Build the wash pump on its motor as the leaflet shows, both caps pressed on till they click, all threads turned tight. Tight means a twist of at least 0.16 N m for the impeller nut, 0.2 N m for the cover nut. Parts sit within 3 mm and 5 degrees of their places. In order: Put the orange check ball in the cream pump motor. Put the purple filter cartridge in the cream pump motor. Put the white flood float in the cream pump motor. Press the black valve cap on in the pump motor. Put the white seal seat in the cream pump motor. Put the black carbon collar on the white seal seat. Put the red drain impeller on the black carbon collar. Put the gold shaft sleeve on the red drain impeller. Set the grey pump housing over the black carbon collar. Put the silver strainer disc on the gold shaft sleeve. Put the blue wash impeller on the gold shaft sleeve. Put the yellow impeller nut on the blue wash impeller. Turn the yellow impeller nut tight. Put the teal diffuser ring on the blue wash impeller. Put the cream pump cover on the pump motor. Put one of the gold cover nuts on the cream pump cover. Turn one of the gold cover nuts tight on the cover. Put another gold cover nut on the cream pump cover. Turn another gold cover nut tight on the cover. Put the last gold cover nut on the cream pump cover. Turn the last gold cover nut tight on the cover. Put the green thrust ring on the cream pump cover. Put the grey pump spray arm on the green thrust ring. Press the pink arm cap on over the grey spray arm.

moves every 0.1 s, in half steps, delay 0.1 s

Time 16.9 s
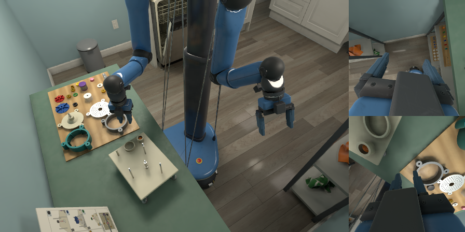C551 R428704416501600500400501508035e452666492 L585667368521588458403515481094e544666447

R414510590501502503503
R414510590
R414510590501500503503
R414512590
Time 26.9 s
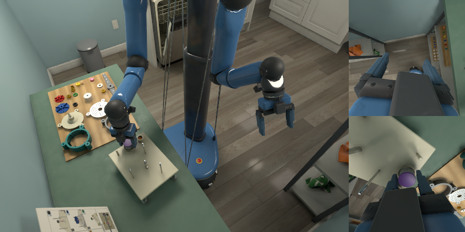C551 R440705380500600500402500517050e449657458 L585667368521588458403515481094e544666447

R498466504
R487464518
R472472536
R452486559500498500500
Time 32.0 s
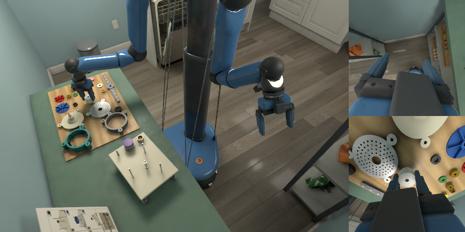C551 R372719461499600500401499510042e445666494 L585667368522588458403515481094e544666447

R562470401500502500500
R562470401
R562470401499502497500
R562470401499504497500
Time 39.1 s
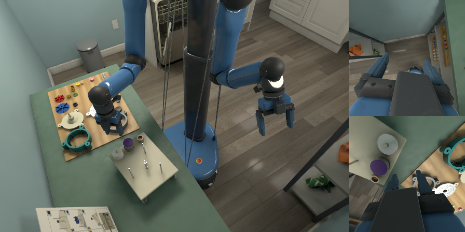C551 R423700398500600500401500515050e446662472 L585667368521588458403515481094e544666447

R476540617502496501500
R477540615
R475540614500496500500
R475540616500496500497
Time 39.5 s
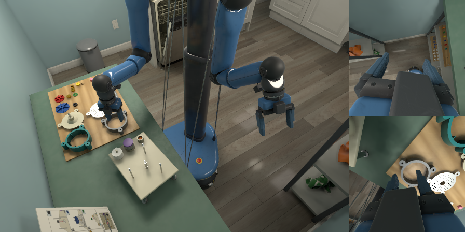C551 R417709424500600500401500512050e452666494 L585667368521588458403515481094e544666447

R477536611
R479534603502498501500
R482530586502496501500
R487526567
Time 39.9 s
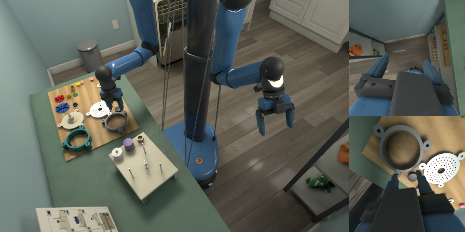C551 R413717446501600499401501510047e462666509 L585667368521588458403515481094e544666447

R490524541
R494522522
R498514508
hold
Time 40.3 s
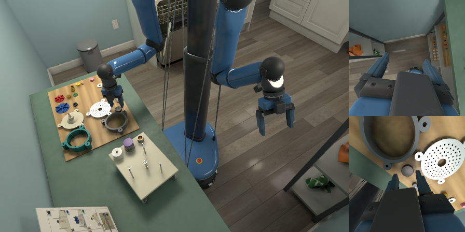C551 R412721452500600500400500510047e466665511 L585667368521588458403515481094e544666447

hold
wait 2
R498510499
R497520496
R497524496
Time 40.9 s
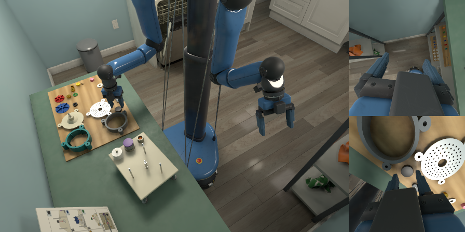C551 R412723452500600500400500510047e465665511 L585667368521588458403515481094e544666447

R499524497
R500522500
R500518500
hold
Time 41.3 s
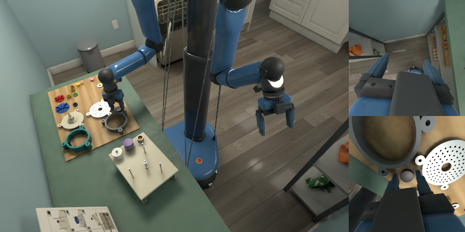C551 R411728452500600500400500510047e465665510 L585667368521588458403515481094e544666447

R500502500
R500500500499500502481
hold
R502500501500500500500
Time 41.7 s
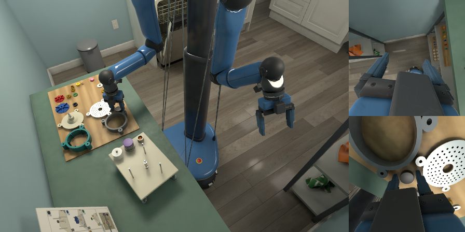C551 R411729451499600500400500510047e465665511 L585667368521588458403515481094e544666447

hold
hold
hold
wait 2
R500482500
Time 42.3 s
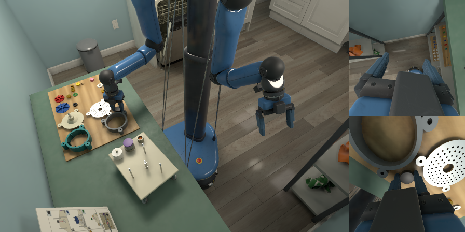C551 R411729451500600500400500510037e465665511 L585667368521588458403515481094e544666447

R502464496
R510450483
R523446464
R541452435500502500500
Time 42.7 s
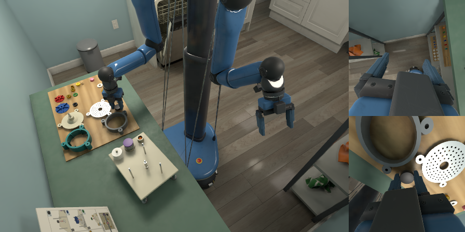C551 R413720449499600500401499510037e463665511 L585667368521588458403515481094e544666447

R555462411501504498500
R564466400501504498500
R566466396499504497500
R566464396499504497500
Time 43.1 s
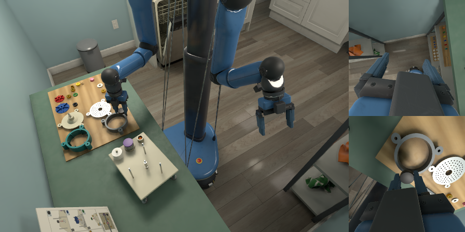C551 R427711427499600500401499513037e455666500 L585667368522588458403515481094e544666447

R566464396498504499500
R565464398498504499500
R564464400499504497500
R558468408499504497500
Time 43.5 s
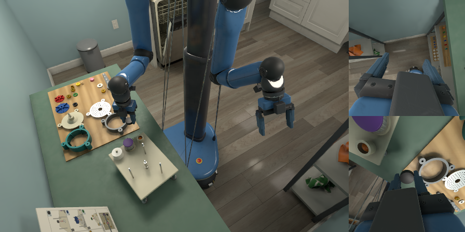C551 R441703404500600500401500516037e452665481 L585667368522588458403515481094e544666447

R551474420500504500500
R540484437
R529496456
R515512476
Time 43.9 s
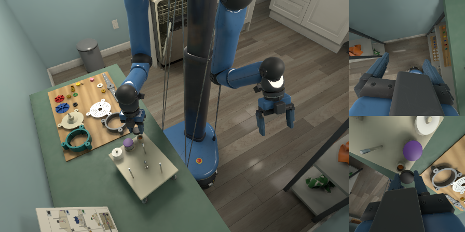C551 R450699391499600501402499518037e453661467 L585667368521588458403515481094e544666447

R507522490
R502516496
hold
hold
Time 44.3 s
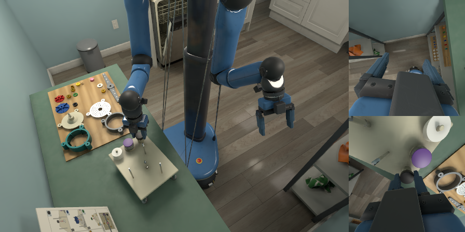C551 R452703389500600500402500518037e453661467 L585667368521588458403515481094e544666447

hold
hold
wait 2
R499502502
R499504502
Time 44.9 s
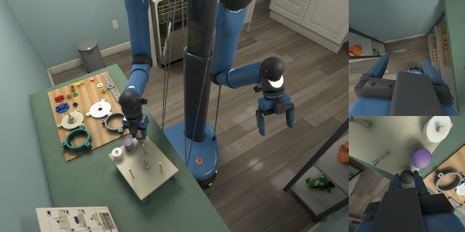C551 R451703389500600500402500518037e453661467 L585667368521588458403515481094e544666447

R501504503
R502504501498500499500
R500506500
R500508500
